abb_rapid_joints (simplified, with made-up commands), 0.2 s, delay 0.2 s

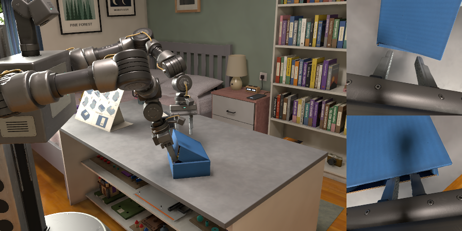R joints 102 3 -118 99 -61 -12 -1, 552 -36 676, 34 4 -94, 11 -99 0, 22. L joints 107 16 -124 85 -49 22 -100, 600 114 719, 2 -23 -97, -99 -11 0, 45. Torso joints 506. Base. Camera 564 -1148 1209, -1 95 -31, 100 0 -3
T_ROB_R: MoveAbsJ [102.0,3.0,-117.9,99.2,-60.8,-12.4,-0.9], v10, fine, tool0;
T_ROB_R: g_MoveTo 22.2;
T_ROB_L: MoveAbsJ [107.3,15.6,-123.9,84.5,-48.7,22.2,-100.4], v10, fine, tool0;
T_ROB_L: g_MoveTo 45.4;
Set_torso [506.0];
Set_base [0.0,0.0,0.0];

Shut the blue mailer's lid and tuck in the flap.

T_ROB_R: MoveAbsJ [101.9,3.0,-117.9,99.2,-60.8,-12.4,-0.9], v10, fine, tool0;
T_ROB_R: g_MoveTo 22.3;
T_ROB_L: MoveAbsJ [106.6,16.9,-119.2,83.8,-45.5,23.5,-99.3], v150, fine, tool0;
Set_base [-0.1,0.0,0.0];
